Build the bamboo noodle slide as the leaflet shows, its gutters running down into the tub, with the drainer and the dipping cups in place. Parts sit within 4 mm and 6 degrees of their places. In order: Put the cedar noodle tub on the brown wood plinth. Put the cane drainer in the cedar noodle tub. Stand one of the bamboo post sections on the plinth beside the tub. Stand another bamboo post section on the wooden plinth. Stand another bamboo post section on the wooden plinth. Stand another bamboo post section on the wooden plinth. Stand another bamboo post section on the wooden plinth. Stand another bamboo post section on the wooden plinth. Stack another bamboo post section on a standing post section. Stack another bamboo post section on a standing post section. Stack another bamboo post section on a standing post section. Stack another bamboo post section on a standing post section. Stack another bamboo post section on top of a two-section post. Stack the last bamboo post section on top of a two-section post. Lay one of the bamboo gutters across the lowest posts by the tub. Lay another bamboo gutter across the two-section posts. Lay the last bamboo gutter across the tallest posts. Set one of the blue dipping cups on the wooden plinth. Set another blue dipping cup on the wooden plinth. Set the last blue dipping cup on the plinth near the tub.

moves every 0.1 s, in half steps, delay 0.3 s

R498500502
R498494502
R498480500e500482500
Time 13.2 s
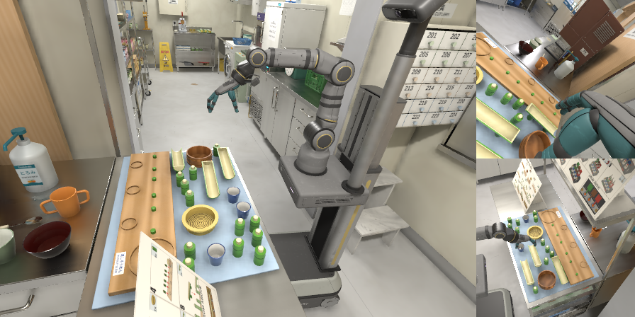C533 R492586467500600500401500487081t513490603i518589604m503590605e595548483

R500462500e500464500
R500444500e500448500
R500436502e500442500
R498438502e500442500
R498450502e500442500
Re500458500
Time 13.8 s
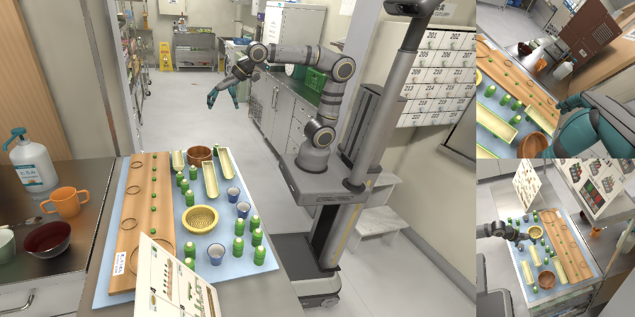C533 R492581467500600500401500487081t513490603i518589604m503590605e595544483

hold
hold
hold
hold
B503503502
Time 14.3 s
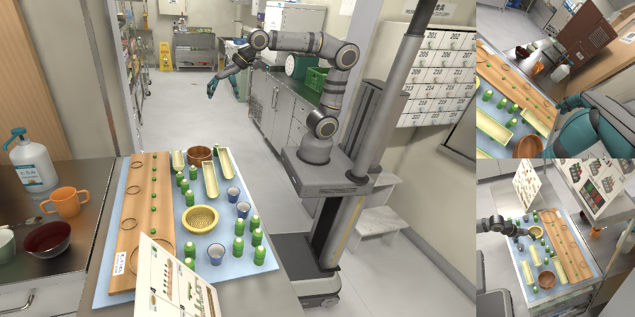C533 R492572467500600500401500487081t513490603i518589604m503590605e595534483

B511510507
B522521514
B533530520
B539537524
B541539526
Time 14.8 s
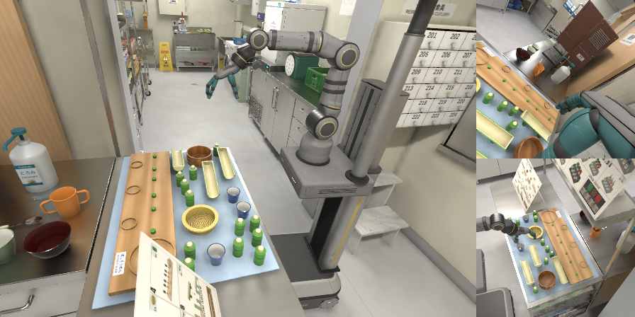C533 R490572464500600500401500485081t513490603i518589604m503590605e593534481

B539537525
B533531521
B524522515
B512511507
hold
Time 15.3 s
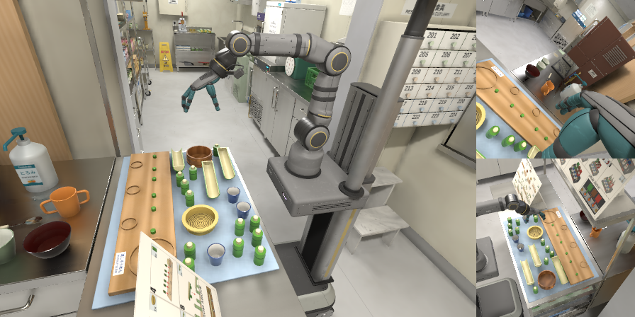C533 R475572431500600500403500477081t513490603i518589604m503590605e577534459

R504496508
hold
hold
hold
hold
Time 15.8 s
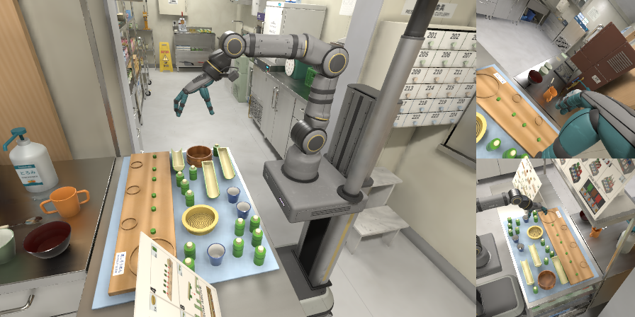C533 R472572424500600500403500475081t513490603i518589604m503590605e572534451

hold
E487504
E463511
E441518
E435520
E452515
hold
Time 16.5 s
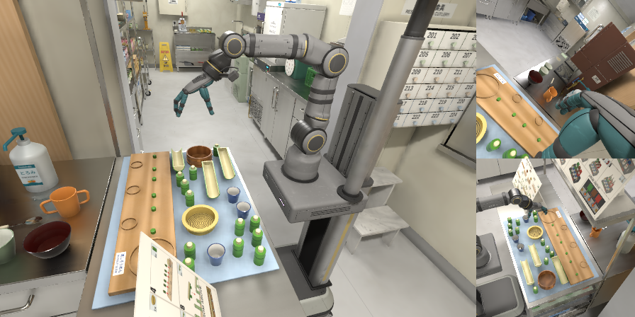C533 R472572424500600500403500475081t513490603i518589604m503590605e573534451

hold
hold
hold
hold
hold
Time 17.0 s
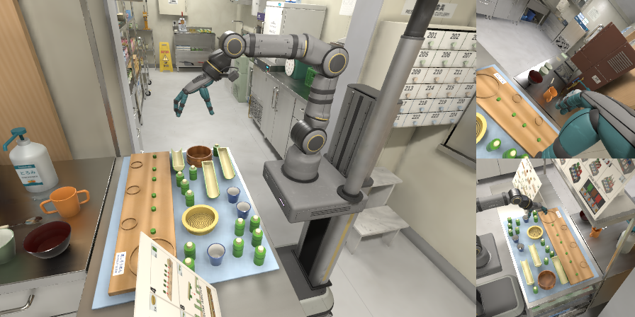C533 R472572424500600500403500475081t513490603i518589604m503590605e573534451

R497508486t500502501i500498501m500498500
R495520470500498500500t500507501i500493501m500492500
R494544448500494502500t500511501i500489501m500488500
R493568434498492504500t500513500i500488500m500488500
R491590424498486506500t500512500i500489500m500488500
R491606416498482508500t500512500i500489500m500488500
R492614412498478508500t500513500i500488500m500488500
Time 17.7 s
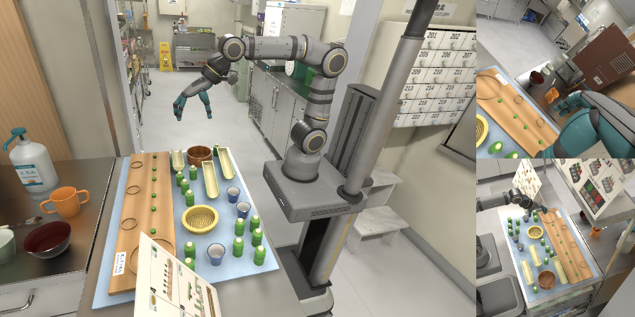C533 R472575420500600500403500474073t513496605i518582606m503583605e572534451

R492618412496476508500t500513500i500489500m500488500
R492620412496474508500t500501500i500498500m500498500
R492622414494474508500t500507499i500495499m500498499
R492622414494474510500t500500499i500497500m500497500
R492622414494476510500t500504500i500495500m500495500
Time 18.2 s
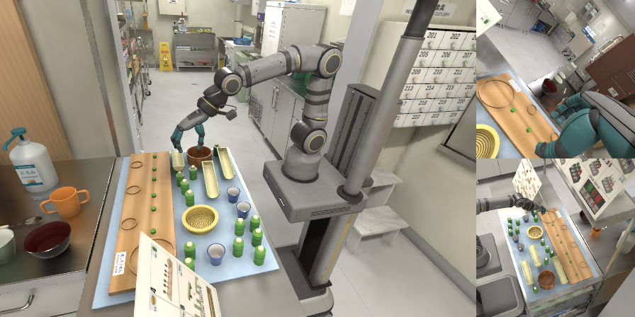C533 R470594404495600499407495463037t513515605i518564606m503564605e566534448

R491624416494476510500t500503500m500496500
R493622416494476508500t500507499i500495499
R493616422494478508500t501518496i500489497m500495499
R493606432494480508500t500499500i500499500m500499500
R494590446496482506500t500505499i500497499m500497499
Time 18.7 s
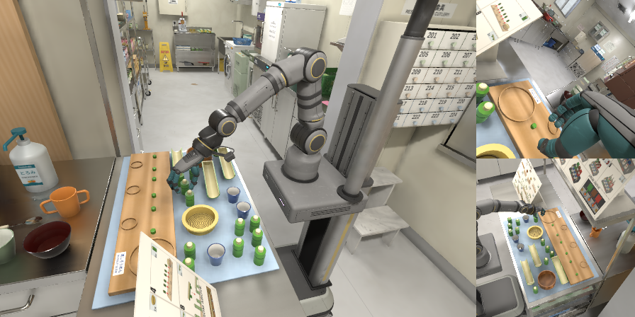C533 R468618387491599494415489448027t513519604i518559605m503559605e552537441

R496572458496486506500t499491502i500506501m500502500
R497546474i500504501m500501501
hold
R498508496
hold
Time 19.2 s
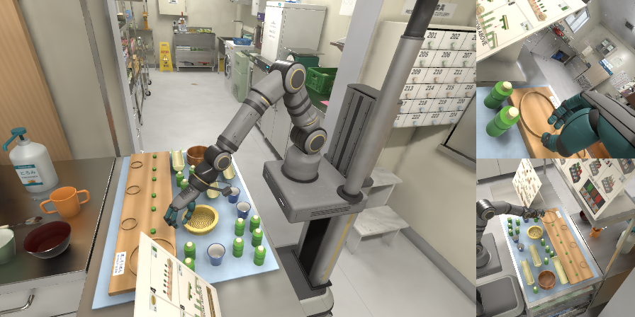C533 R467639373487599490424484437018t513525603i518555604m504557604e536546434

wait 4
R498498502
hold
hold
hold
R501488520
R502478542500502500500
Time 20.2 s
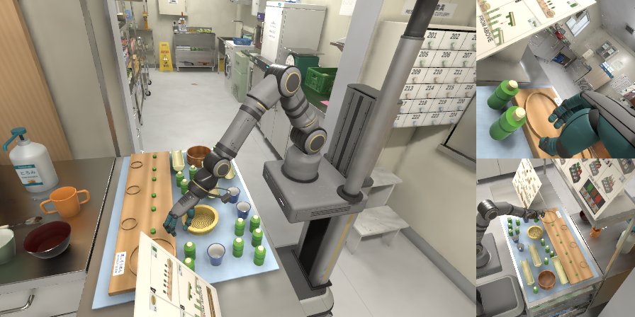C533 R467641372486598489425483437024t512521604i518557605m503557606e535547433

R505472574500508500500
R508476600500518498500
R509480624500532498500
R510484641500544498500
R512486649500552500500
R512488653500556500500
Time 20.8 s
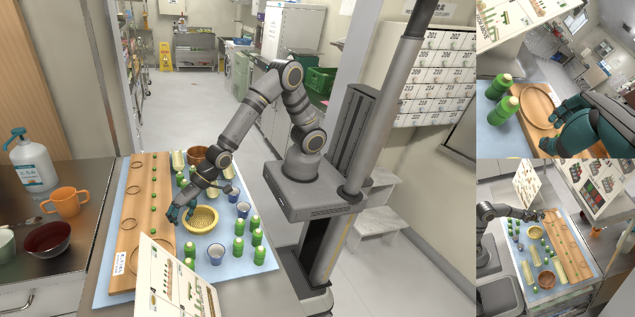C533 R467638381486598489423482439024t512521604i518557605m503557606e538543439

R512490655500558500500
R512492657500560500500
R512494657502560500500
R510496657502560500500
R510500657502560498500
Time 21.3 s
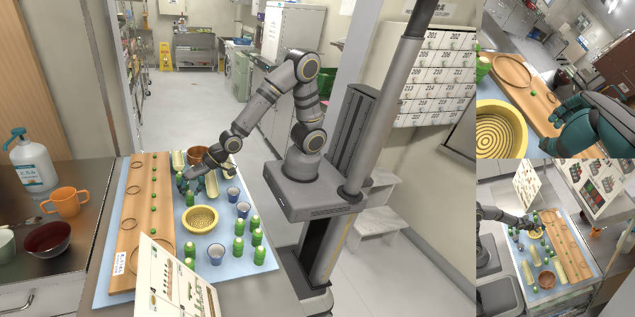C533 R469635409483598494407482467024t512521604i518557605m503557606e551537443

R510502657500560498500
R511504659502562498500
R511506659502562500500
R512508657502560500500
R510512655502560500500
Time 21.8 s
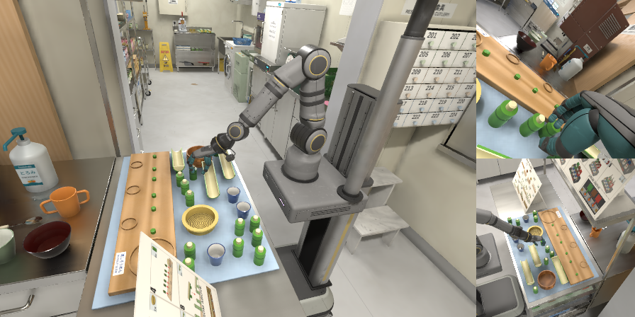C533 R472634439483598501402483506024t512521604i518557605m503557606e558535447

R510516645502556498500
R509522630502552498500
R506528604500544500500
R505532576500534500500
R502524546500522500500
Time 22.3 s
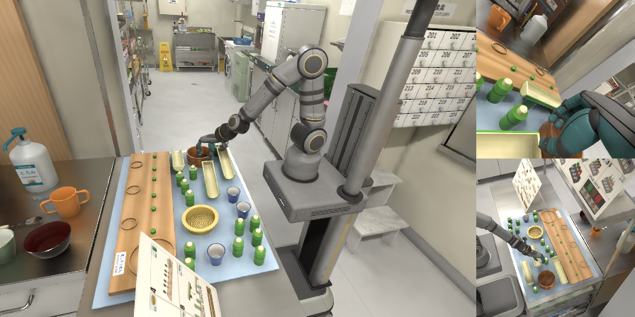C533 R474636471485599508413483547024t512521604i518557605m503557606e555535449

R501516524
hold
hold
hold
hold
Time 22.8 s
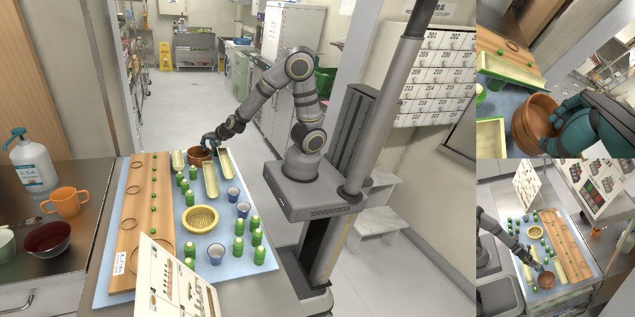C533 R475640483487599510423483562024t512521604i518557605m503557606e549537449

R500512498502500502500
R502524498
R502538498
R500546500t501503500i500497500m500496500
R500546500t501505500i500495500m500494500
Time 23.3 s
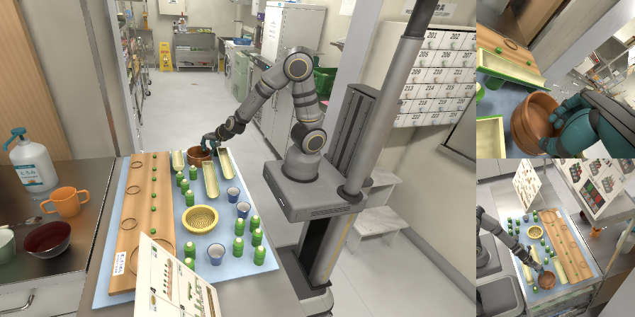C533 R476642484487599511424483562024t512521604i518557605m503557606e549537449

R500542500i500495500
R500530500t500504500i500495500m500494499
R500520500t500504500i500495500m500494500
R498510500i500495500m500495500
R498506500t500504500i500494500m500495500
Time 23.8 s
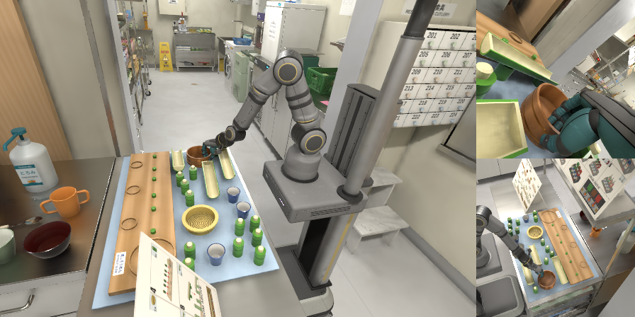C533 R476650484486598512424482562015t513525604i518553605m504552606e541541448

Rt500504500i500494500m500494500
Rt500504500i500494500
Rt500501500i500497499m500499499
Rt500505498i500496498m500498498
R500496500t501511496i499494497m500496497
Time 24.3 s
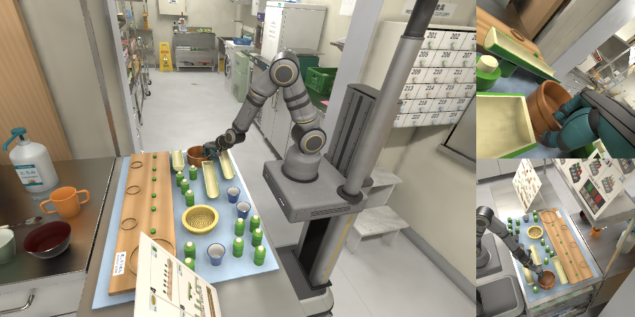C533 R476652484486598511424482562003t513530605i518545606m503545606e538542449

R500478500t501514495i499493497
R500456500t501508497i499495498
R498428492
R497408478500496500500
R494402448500488500500
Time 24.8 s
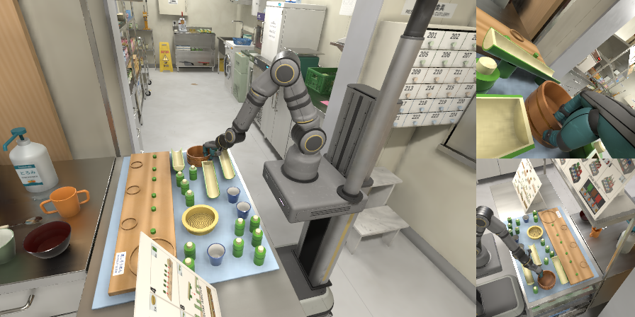C533 R476650484486598511424482562000t513531604i518543605m503544605e539542449

R489408415500478500500
R487428387500466500500t501510497i500493497
R483448369502458502500t501511497i500492497m501496498
R482468361502454502500t501512496
R482482355502452502500m501495498
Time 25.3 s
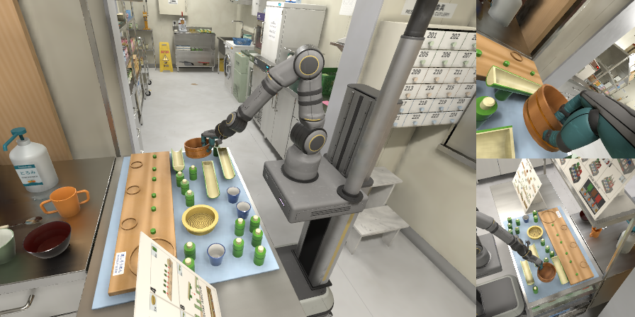C533 R475633475485598511420481557000t513531604i517544605m503544605e555536449

R482492353500450502500m500495497
R482500353500450504500t501511496
R482506353500450504500
R482510353500450504500
R482514355500450504500
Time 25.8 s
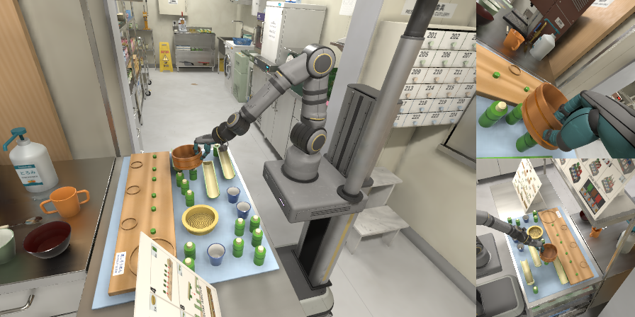C533 R471628448481598507407480530000t513532604i518544605m504544605e562534449

R480516355500450504500
R480520355498450504500
R482522355498450502500
R482524355498450502500
R482526355498450502500
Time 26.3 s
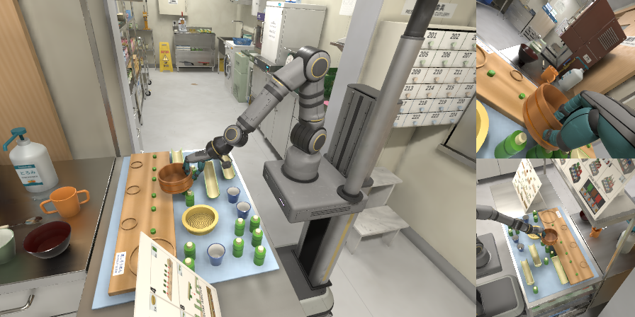C533 R467631419477597501403477497000t513532604i518544605m503544605e556536443

R480528355498450504500
R482530359498450504500
R481528367496454504500
R483528381496458502500
R484524403496466502500
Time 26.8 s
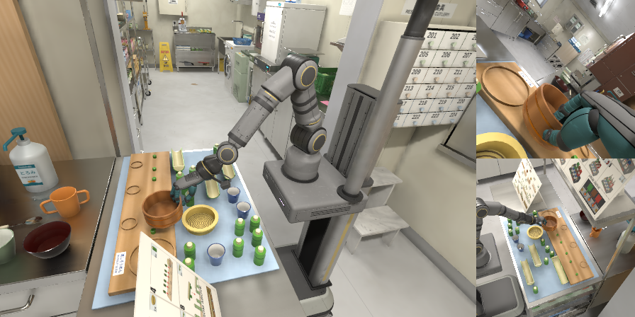C533 R463636391477597493409476465000t513532604i518544605m503544605e546540435

R487522425496472502500
R492516454498482502500
hold
hold
hold
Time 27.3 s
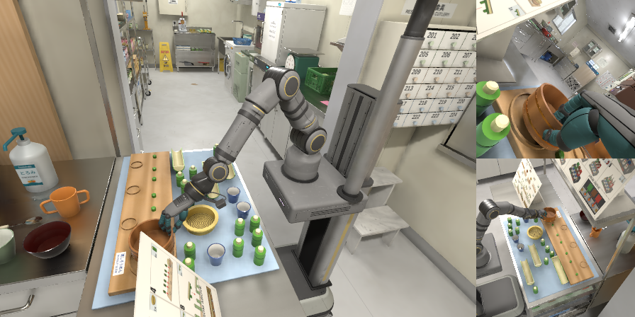C533 R461641370479597486421474444000t513532604i518544605m503544605e534548431

hold
R498512502494498502500
R500522500490498504500
R500528500490498504500
R500524500
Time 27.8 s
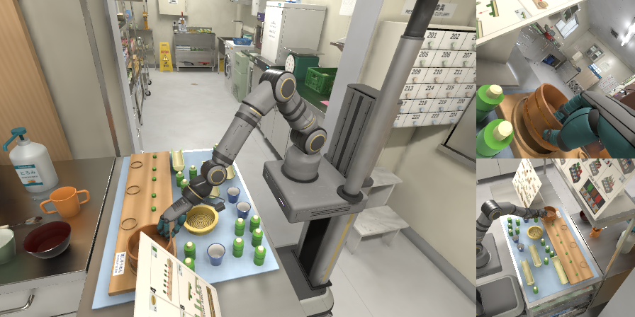C533 R460642368478596485423474442000t513532604i518544605m503544605e532550430

R500520500496500502500
R500516502
R500510502
hold
hold
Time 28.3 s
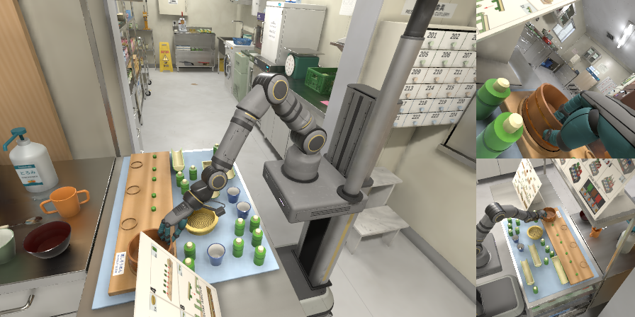C533 R460647367477595480424470443000t513532604i518544605m503544605e527553433

hold
Rt501506498i499496498m500497499
Rt500499500i500499500m500499500
Ri500501500m500501500
Rt500498500i500501500m500502500
Rt500498500i500502500m500502500
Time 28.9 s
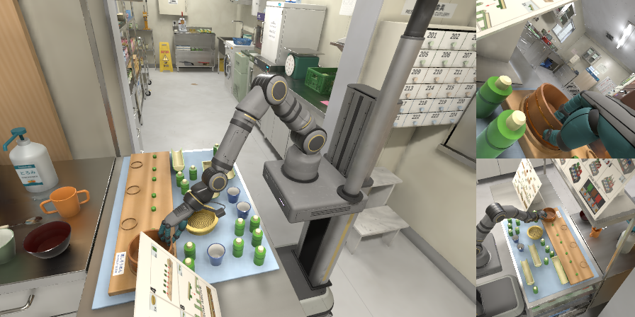C533 R460648367477595480424469443000t513532604i518544605m503545605e526554433

Rt500497500i500503500m500503500
Rt500491500i500511499m500510499
Rt500493501i500510500m500509500
Rt500496500
Rt500499500i499503500
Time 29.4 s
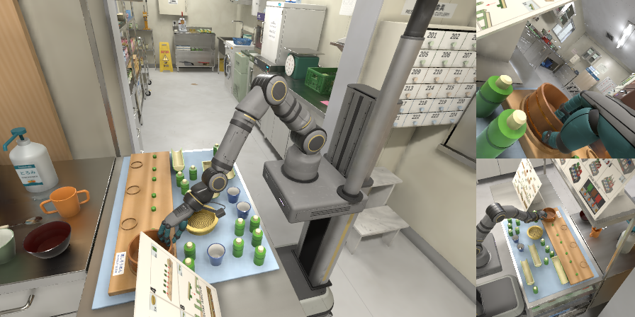C533 R460648367477595480424469443006t513529604i518547606m503547606e526554433

hold
hold
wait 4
R500480502t500496500i500504500m500504500
R500458502
R505438512
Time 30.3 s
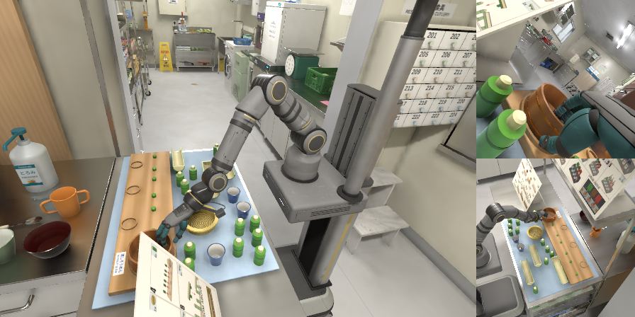C533 R460648367477595480424469443021t513522604i517556605m503556606e526554433

R517430527502498498500i500501500
R536444556504494494500
R553468580508490490500
R566494603512486489500
R571510611515484487500
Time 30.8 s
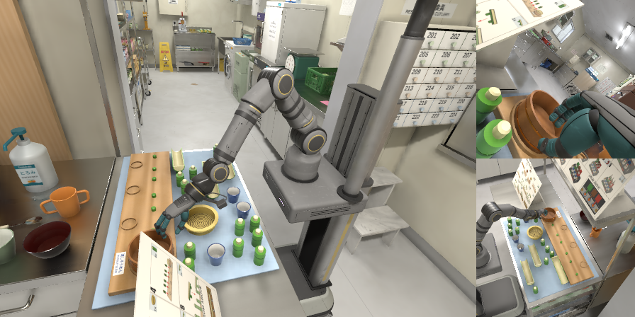C533 R463638370478595480424470442029t513519604i518560605m503560606e533547437

R575520613515482485500
R573524611517482485500
R570526603515482485500
R562528591515484487500
R549526574510488490500
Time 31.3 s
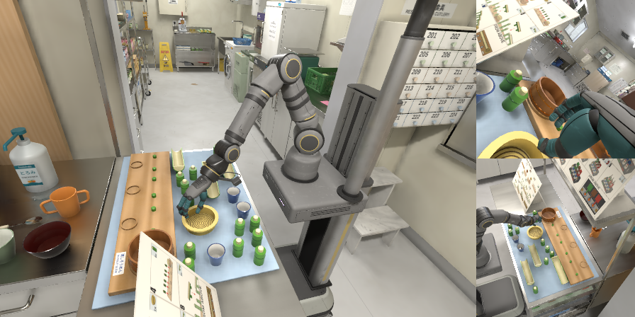C533 R475638389486598486428480434029t513519604i518560605m503560606e538542450

R538526556508490492500
R523518535
hold
R504504508502498498500
hold
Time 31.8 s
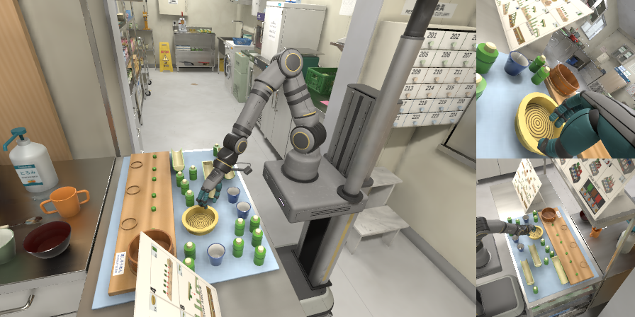C533 R486644405494600493433491426029t513519604i518560605m503560606e543542466

hold
R500500500
hold
R500508500
R500516500
R500526498
R500532500t500502500i500498500m500496500
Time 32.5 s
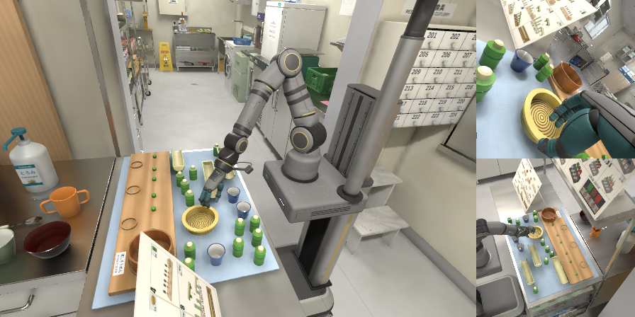C533 R487645406495600494434492425029t513519604i518560605m503560606e543542467

R500532500502500498500t500505500i500495500m500494500
R498528500
Rt500504500i500495500m500494499
Rt500503500i500495500m500494499
R500502502t500503500i500495500m500495500
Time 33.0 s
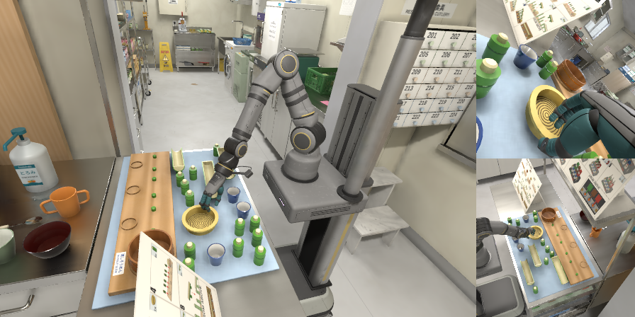C533 R487649406495600494434493425025t513520604i517558605m503557606e539543464

Rt500503500i500495500m500495500
Rt500504500i500495500m500495500
Ri500495500m500499500
Rt499499500i500495500
Rt500501500i500498500m501498500
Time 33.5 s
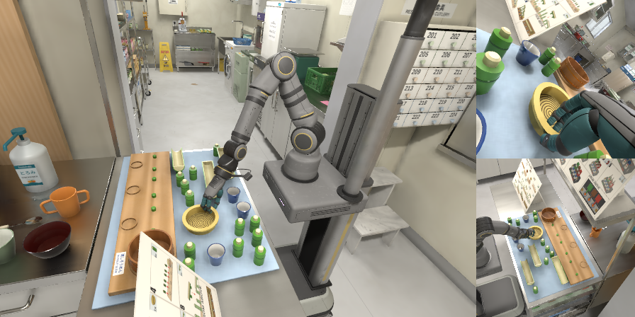C533 R487652406496600495434494425012t513525604i517551605m503549605e538544463

R498498500t500508498i500495498m501495499
R498480500t501517495i500492496m501493497
R498460498t502521492i499489494m500493496
R490434492498500502500i499489495
R483418479i499488495m500492496
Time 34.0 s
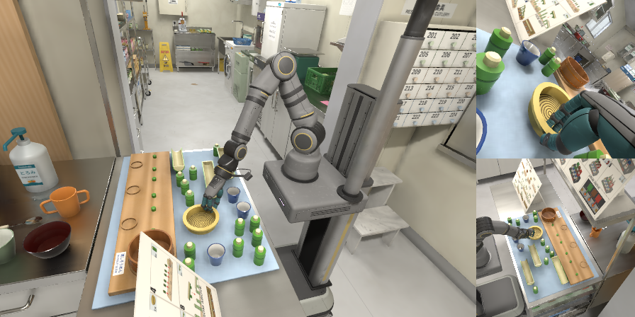C533 R487652406496600495434494425009t513526605i518547606m504548606e538544463

R462412458498498502500t502518493
R445414436498496502500
R429430417498494502500
R420448403496494502500
R414466396496494502500
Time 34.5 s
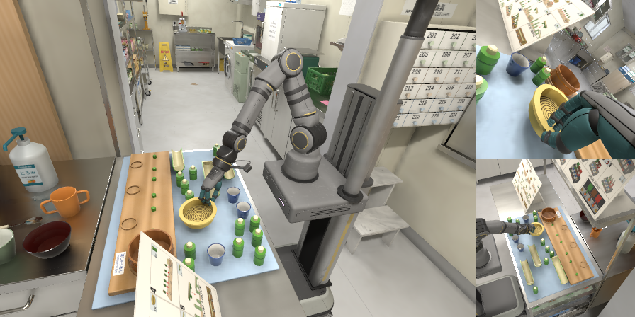C533 R485640403495600495434493425006t514528604i518547605m503548606e544542467

R412480396496494502500
R418492403498494502500
R426500411498494504500
R439508427
R452512444498496504500
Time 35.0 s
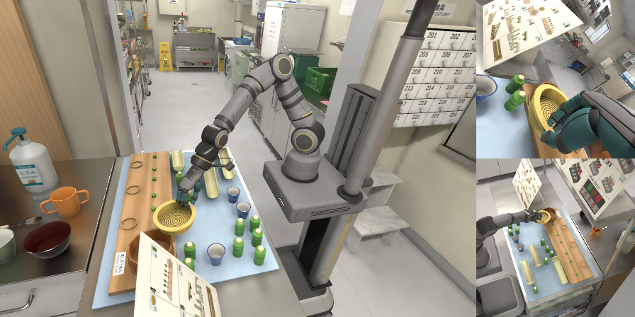C533 R470630385495600493437491423006t514528604i518547605m503547606e533546461

R469512465
hold
hold
hold
hold
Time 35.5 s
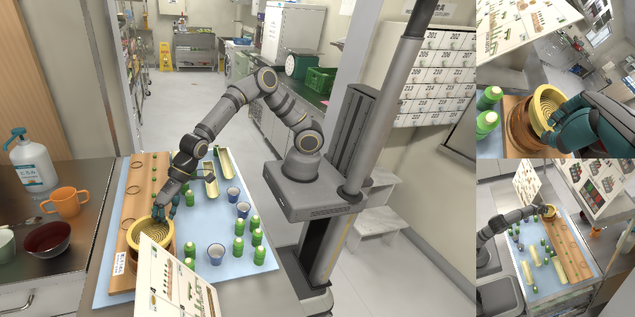C533 R458631371494599492440490421006t514528604i518547605m503547605e522555451

R500508500498500502500
R502516498496500502500
R502520498
R502522498498500502500
R500526500
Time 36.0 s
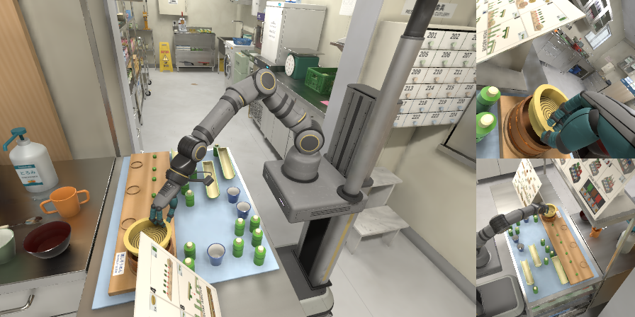C533 R457632370493599491440489421006t514528604i518547605m503547605e521556451

R500530500
R500532500
R500530502
R500526502
R500520502
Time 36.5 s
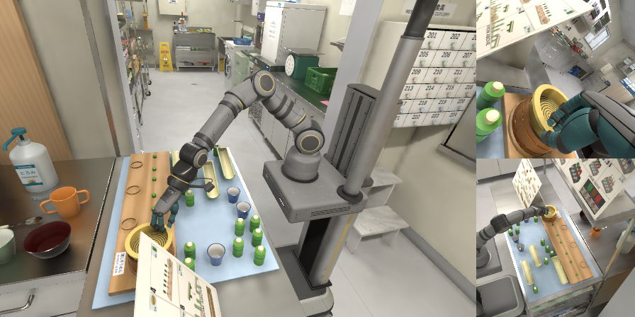C533 R457638370492599490440487421006t514528604i518547605m503547605e520557449

R500514502
hold
hold
hold
hold
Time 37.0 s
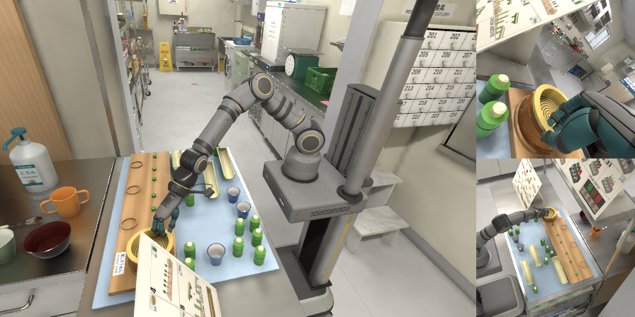C533 R458642370492599490440487421006t514528604i518547605m503547605e519558448

hold
Rt500509497i499493497m500496498
Rt500499500i500499500m500499500
Ri500501500m500501500
Rt500499500i500502500m500502500
Rt500499500i500502500m500503500
Rt500498500i500503500m500503500
R498498500t500491500i500509500m500509500
Rt499493500
Rt499496500
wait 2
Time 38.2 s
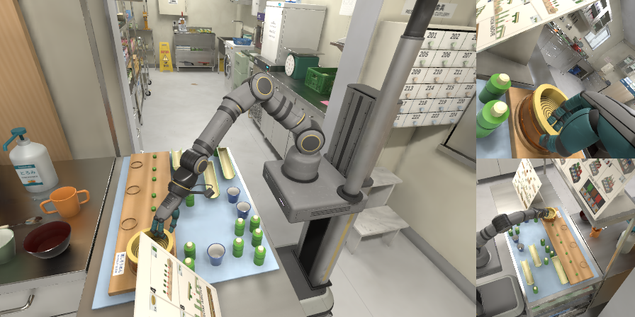C533 R457642370492599490440487421020t514522604i518554605m503555606e519558448

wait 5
R502482500t500495500i500506500m500505499
R504466498t500490500i500511500m500511499
R521458483498502502500t500490500
R538462464494504504500
R560480442492508506500
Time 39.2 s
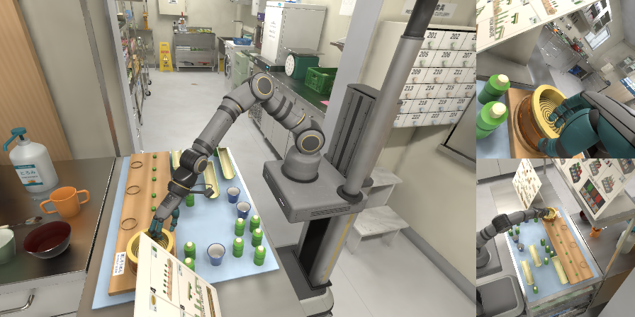C533 R457641369492599490440487421031t513517604i518561606m503561605e519558448

R571496429488510507500
R573506427488510509500
R567510435488508509500
R552512448490508510500
R540514462492506508500
